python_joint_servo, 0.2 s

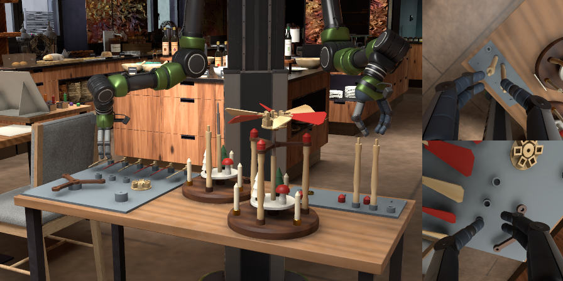R joints 57 0 85 -31 -103 -62, 229 -539 99, 7 0 -100, 100 3 7, 29, tips 0 -24 146, 12 22 147, -12 22 146. L joints 11 15 89 34 -99 101, 563 272 235, -3 11 -99, 27 -96 -11, 27, tips 0 22 145, 12 -21 146, -12 -21 147. Torso joints 835. Base. Camera 2119 -200 539, -98 1 -21, 1 100 -1
right.servo_j([1.004, -0.002, 1.488, -0.546, -1.801, -1.074])
right.gripper.move(0.029)
right.move_thumb(0.000, -0.024, 0.146)
right.move_index(0.012, 0.022, 0.147)
right.move_middle(-0.012, 0.022, 0.146)
left.servo_j([0.198, 0.269, 1.554, 0.591, -1.735, 1.769])
left.gripper.move(0.027)
left.move_thumb(0.000, 0.022, 0.145)
left.move_index(0.012, -0.021, 0.146)
left.move_middle(-0.012, -0.021, 0.147)
torso.move(0.835)
base.move(0.000, 0.000, 0.000)

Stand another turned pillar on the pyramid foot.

right.move_middle(-0.012, 0.023, 0.146)
left.servo_j([0.212, 0.279, 1.518, 0.580, -1.718, 1.751])
left.move_thumb(0.000, 0.023, 0.145)
